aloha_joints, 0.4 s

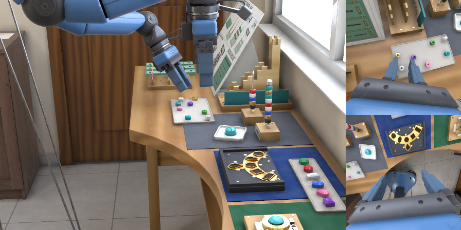R joints -24 30 76 0 -105 -172, 566 -2 227, 1 1 -100, 28 -96 0, 94. L joints 49 -5 86 29 -64 117, 407 441 57, 54 -5 -84, -9 -100 0, 30. Torso joints 830. Base. Camera 804 -1115 553, -25 90 -35, 97 26 -3
[0.852, -0.084, 1.503, 0.508, -1.115, 2.046, 0.32, -0.413, 0.519, 1.335, 0.002, -1.836, -3.010, 1.00, 0.830, 0.000, 0.000, 0.000]

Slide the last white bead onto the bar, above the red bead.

[0.856, -0.085, 1.488, 0.512, -1.103, 2.034, 0.32, -0.413, 0.519, 1.335, 0.002, -1.837, -3.010, 1.00, 0.830, 0.000, 0.000, 0.000]
